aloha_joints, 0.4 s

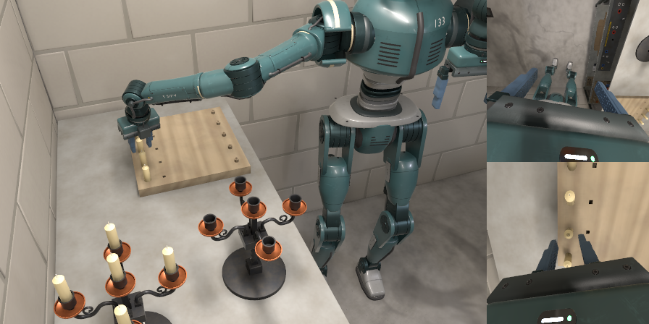R joints 87 49 108 62 73 65 47, 112 -777 977, -22 -12 -97, -44 90 0, 40. L joints 117 12 -89 85 -64 99 -105, 417 -4 1257, 0 0 -100, 0 -100 0, 110. Torso joints 493. Base. Camera 1214 -563 1780, -77 7 -63, 10 99 -2
[2.046, 0.218, -1.546, 1.483, -1.115, 1.730, -1.832, 1.00, 1.525, 0.847, 1.880, 1.087, 1.279, 1.130, 0.821, 0.37, 0.493, 0.000, 0.000, 0.000]

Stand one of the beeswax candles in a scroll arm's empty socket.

[2.046, 0.218, -1.546, 1.484, -1.115, 1.730, -1.832, 1.00, 1.452, 0.860, 1.960, 1.052, 1.280, 1.090, 0.847, 0.29, 0.493, 0.000, 0.000, 0.000]
